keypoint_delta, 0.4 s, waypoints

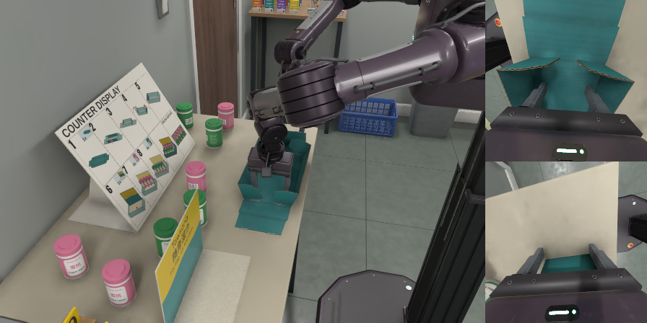R 134 697 1153, -6 100 2, 93 6 -36, 90. L 74 697 892, 4 98 17, -97 0 26, 76. Base. Camera 712, 0 57 82, 100 0 0

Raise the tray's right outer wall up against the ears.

R499500493493499502501502498 L501510500494499501503500499 B500500500
